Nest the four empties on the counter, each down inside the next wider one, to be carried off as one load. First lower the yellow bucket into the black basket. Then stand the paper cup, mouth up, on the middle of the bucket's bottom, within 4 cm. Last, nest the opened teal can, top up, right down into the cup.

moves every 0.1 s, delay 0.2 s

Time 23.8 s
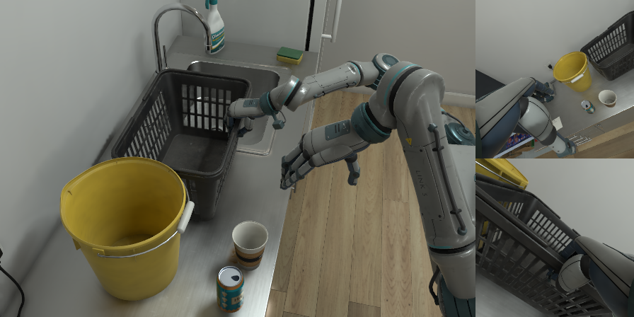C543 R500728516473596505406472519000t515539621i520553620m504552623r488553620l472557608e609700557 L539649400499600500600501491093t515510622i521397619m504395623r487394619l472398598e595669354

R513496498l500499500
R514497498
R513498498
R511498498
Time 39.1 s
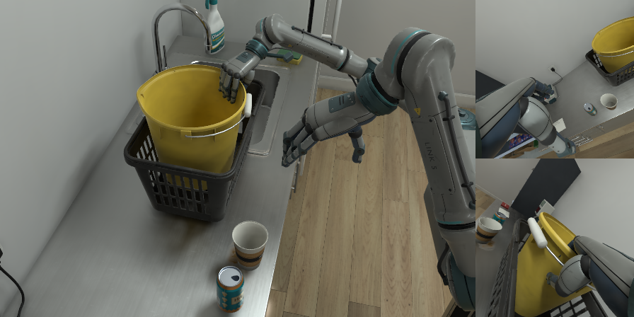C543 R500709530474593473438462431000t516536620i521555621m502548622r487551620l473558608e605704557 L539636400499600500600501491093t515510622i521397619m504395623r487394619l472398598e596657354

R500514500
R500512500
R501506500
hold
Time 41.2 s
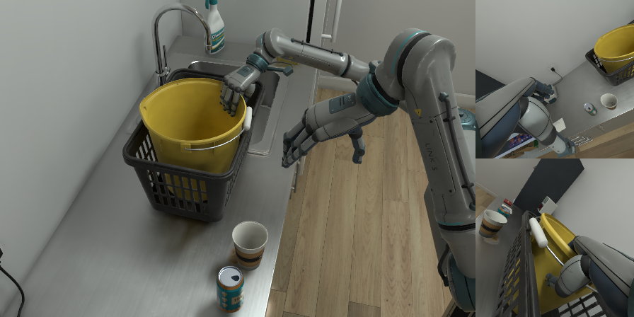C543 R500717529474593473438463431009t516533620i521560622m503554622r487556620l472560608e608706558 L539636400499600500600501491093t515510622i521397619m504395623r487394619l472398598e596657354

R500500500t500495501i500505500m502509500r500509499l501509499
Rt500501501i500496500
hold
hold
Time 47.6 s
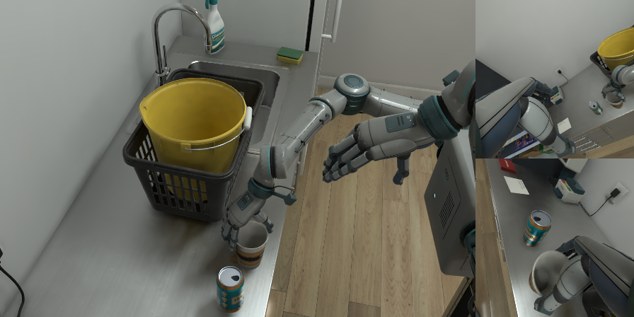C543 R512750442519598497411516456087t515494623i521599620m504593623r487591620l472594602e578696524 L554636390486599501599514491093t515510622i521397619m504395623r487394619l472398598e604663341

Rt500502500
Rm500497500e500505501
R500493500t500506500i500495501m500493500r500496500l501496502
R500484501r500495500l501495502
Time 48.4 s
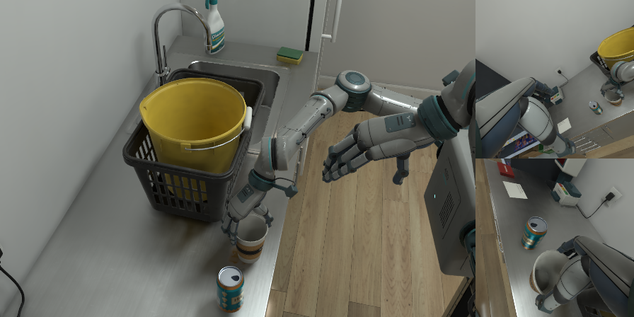C543 R512739443518598497410515458081t515497622i521595621m504591623r487587619l473587605e579691524 L554636390486599501599514491093t515510622i521397619m504395623r487394619l472398598e604663341

R498448506500510502500e506474496
R498448507501512502500e507472494
R498449508501512502500e507474493
R498449507500512502500e508474492
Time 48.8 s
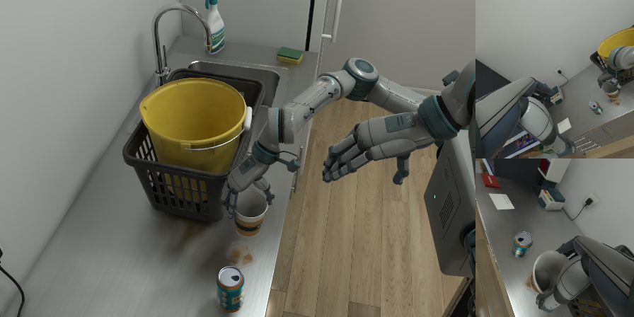C543 R511717445514599495405512472079t515499622i521596621m504591623r487587620l473587605e582680522 L554636390486599501599514491093t515510622i521397619m504395623r487394619l472398598e604663341

R498449509500512502500e509474490
R496450512500513502500e509476489
R494453517501513503500e509479489
R492456523501514503500e509481490
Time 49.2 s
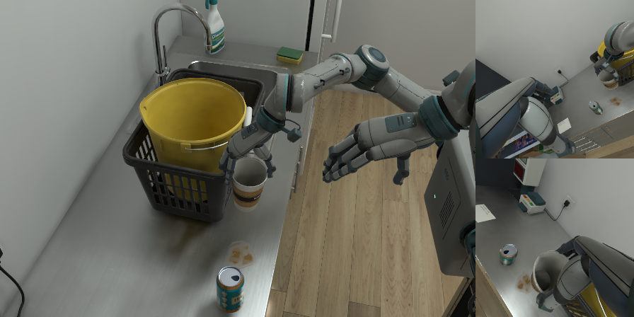C543 R509695449510599492401509491078t515500622i521596621m504590623r487586620l473587605e585669518 L554636390486599501599514491093t515510622i521397619m504395623r487394619l472398598e604663341

R488462530500515503500e508484492
R485468536500516503500e506488494
R484476541501515503500e503492497
R482483544501514503500e502496500
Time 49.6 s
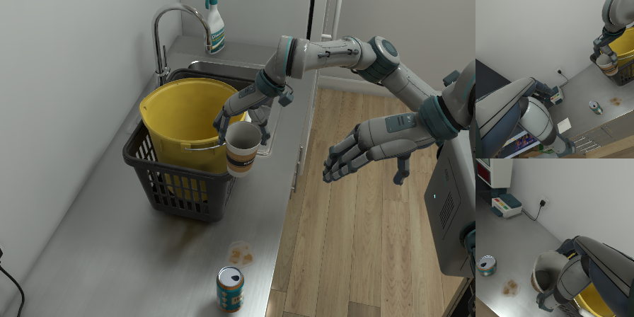C543 R505679460504600491401505510078t515500622i521595621m504590623r487586620l473587605e588664516 L554636390486599501599514491093t515510622i521397619m504395623r487394619l472398598e604663341

R481490546500514503500e500500503
R481495547500513502500
R480499548501513502500
R480500548501512503500
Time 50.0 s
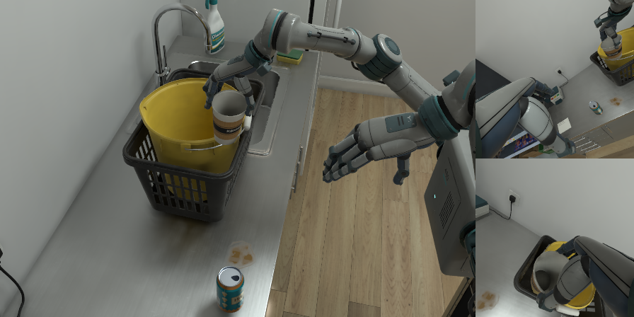C543 R495672481498600491406501534078t515500622i521595622m504590623r487586620l473587605e589662516 L554636390486599501599514491093t515510622i521397619m504395623r487394619l472398598e604663341

R480505546500511502500
R480512544500511501500
R480525536499509499500
R482536524498505498500e489519504
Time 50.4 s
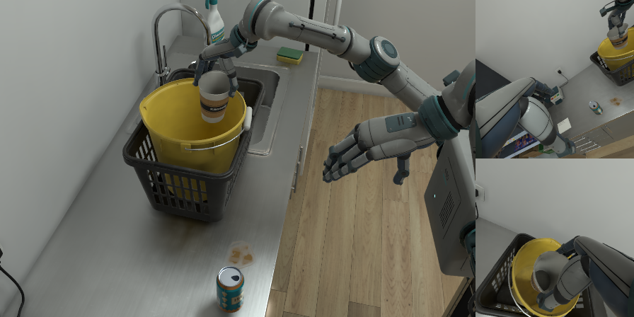C543 R486674502494600492413499550077t515500622i521595622m504590623r487586620l473587605e587665515 L554636390486599501599514491093t515510622i521397619m504395623r487394619l472398598e604663341

R485541515498502497500e490520507
R489538510498501497500e493517506
R493528505498500498500
R495518503499500498500
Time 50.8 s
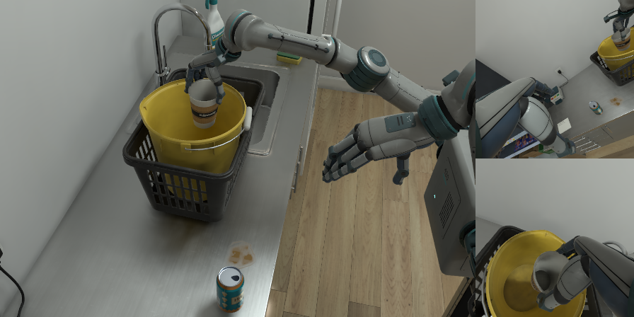C543 R480690510498599489416504554077t515500622i521595622m504590623r487586620l473587605e583672516 L554636390486599501599514491093t515510622i521397619m504395623r487394619l472398598e604663341

R498510501
hold
R500500500
hold
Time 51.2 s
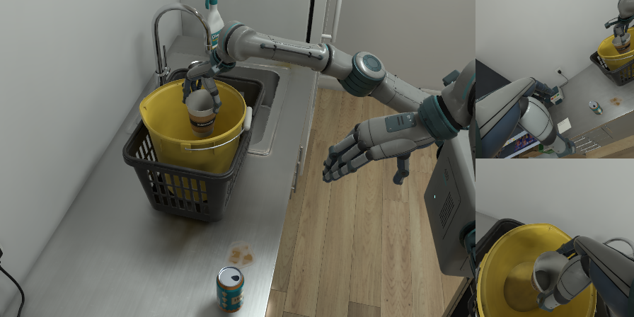C543 R479696510500599488416506554077t515500622i521595622m504590623r487586620l473587605e582675516 L554636390486599501599514491093t515510622i521397619m504395623r487394619l472398598e605663341

R500500500
R498507501499500500500
R496516503
R494528505497500499500
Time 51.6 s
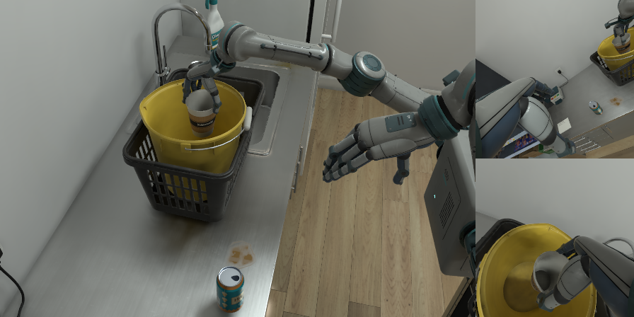C543 R478696510500599488416506554077t515500622i521595622m504590623r487586620l473587605e582675516 L554636390486599501599514491093t515510622i521397619m504395623r487394619l472398598e604663341

R492538506496500498500
R490546507496500498500
R490550507496500498500
R493550505497500499500e495524510
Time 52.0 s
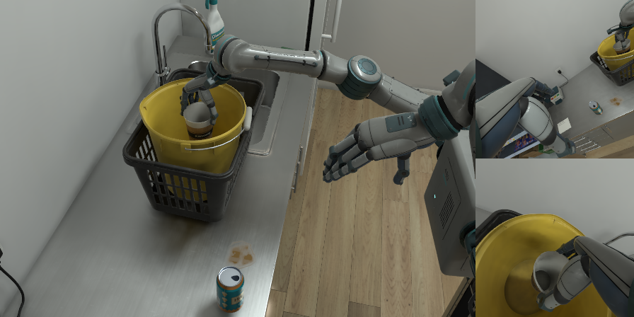C543 R475712513502599483416511553077t515500622i521595622m504590623r487586620l473587605e580681519 L554636390486599501599514491093t515510622i521397619m504395623r487394619l472398598e604663341

R495548504
R497538502499500500500
R499529501
R500520500
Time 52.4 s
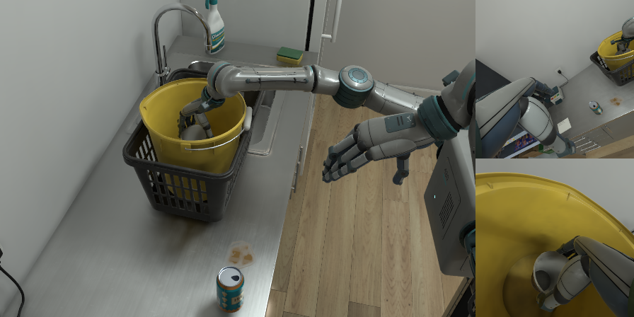C543 R473730514504598480416514553077t515500622i521595622m504590623r487586620l473587605e579688522 L554636390486599501599514491093t515510622i521397619m504395623r487394619l472398598e604663341

R500514500
R500511500
R500510500
R500507500
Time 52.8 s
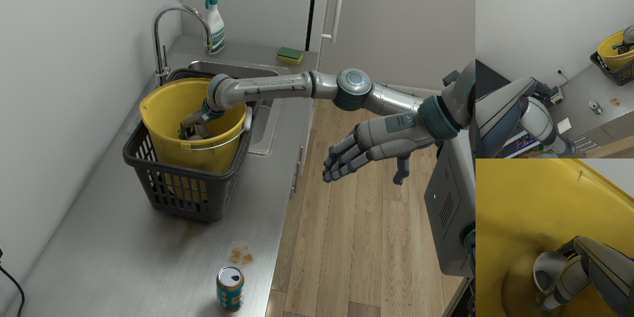C543 R473739514504598480416514552077t515500622i521595622m504590623r487586620l473587605e579692524 L554636390486599501599514491093t515510622i521397619m504395623r487394619l472398598e604663341

hold
Rt498503500m501496500
hold
Rt499502500
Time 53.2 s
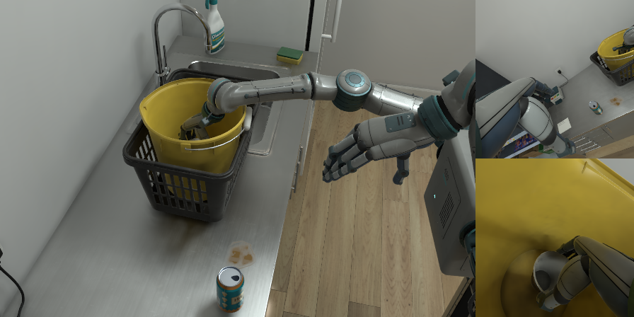C543 R473741514504598480416514553077t515500622i521595622m504590623r487586620l473587605e579693524 L554636390486599501599514491093t515510622i521397619m504395623r487394619l472398598e604663341

R500500500t500501500i500499500m500498500
Rt501499500i500501500m499501500r500501500l500501500
Rt501497500i500503499m499503500r500503500l500503499
Rt501495500i500505499m500505500r500505500l500504498
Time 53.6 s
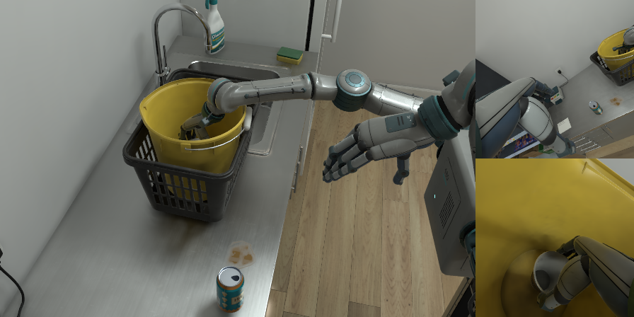C543 R473741514504598480416514553077t514500622i521595622m504590623r487586620l473587605e579693524 L554636390486599501599514491093t515510622i521397619m504395623r487394619l472398598e604663341

Rt500489500i500507498m500514500r500518500l500510496
Rt500492500i500506498
Rl499508496
Rl499506497
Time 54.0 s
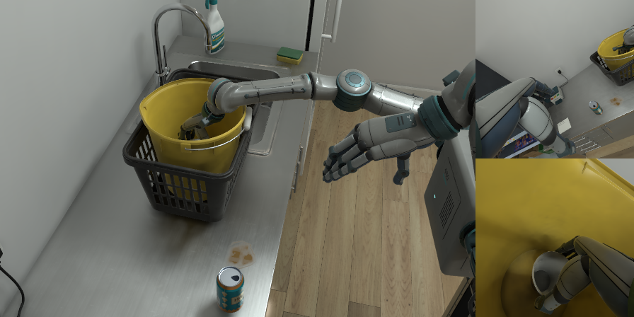C543 R473741514504598480416514553093t515490622i521602620m504602623r487602620l473596601e579693524 L554636390486599501599514491093t515510622i521397619m504395623r487394619l472398598e604663341

hold
Rt500501500
hold
hold
R499491501
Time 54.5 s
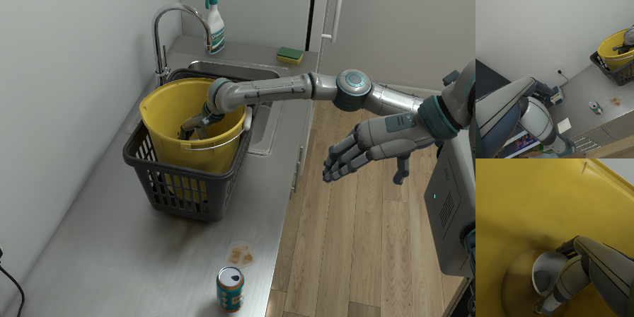C543 R473741514504598480416514553093t515490622i521603619m504605623r487605620l472602598e579693524 L554636390486599501599514491093t515510622i521397619m504395623r487394619l472398598e604663341

R499482501
R500473500
R501467499501500501500
R504461497502500502500e504487501
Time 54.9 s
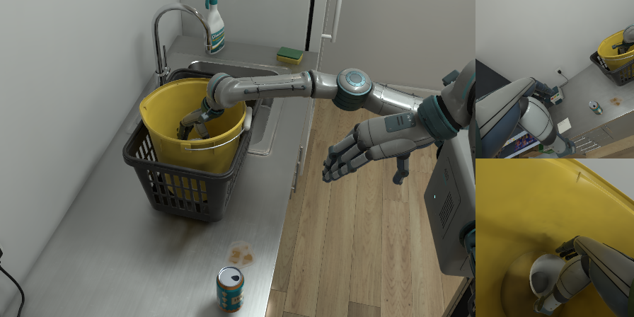C543 R472734515504598480416514553093t515490622i521603619m504605623r487605620l472602598e579690522 L554636390486599501599514491093t515510622i521397619m504395623r487394619l472398598e604663341

R506457496502500503500
R508451495502500504500
R511448493503500504500
R514447491504500505500
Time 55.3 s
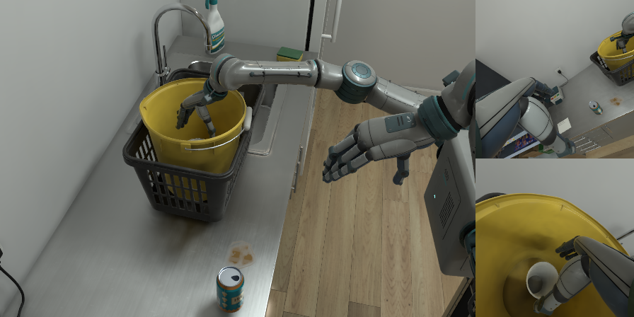C543 R474716513499598483416509553093t515490622i521603619m504605623r487605620l472602598e581683523 L554636390486599501599514491093t515510622i521397619m504395623r487394619l472398598e604663341

R516449487503499505500t500505500i500496502m500495500r500495500l500497502
R516455477503497503500e509482499
R516465467503495502500i500496502l500497502
R512480456502492500500t501500500i500499500m501500500r500498500l500498501
